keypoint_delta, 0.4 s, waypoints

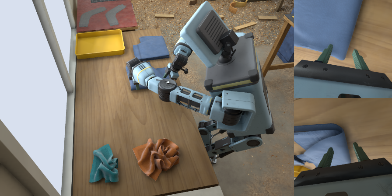R 131 1146 1168, -38 92 5, 19 13 -97, 60. L -69 1146 1134, 6 98 17, 19 16 -97, 60. Base. Camera 1198, 0 75 66, 100 0 0

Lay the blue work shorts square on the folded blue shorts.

R496529505499499502499500502 L501530505500500500499500499 B500500500
